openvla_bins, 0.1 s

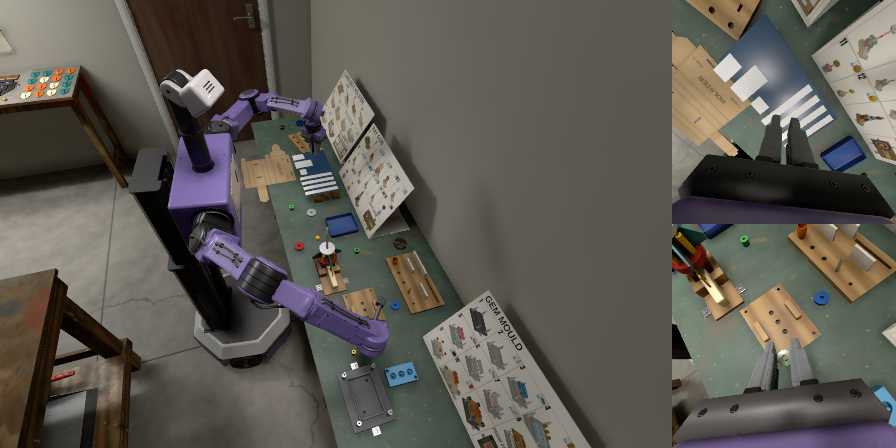R 108 313 1124, 6 6 100, 99 15 -7, 21. L -90 -317 1499, 1 56 83, 85 43 -30, 13. Base. Camera 1171, 4 -63 -78

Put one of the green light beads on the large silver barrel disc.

125 122 128 128 125 124 0 128 128 128 128 128 128 35 128 128 128
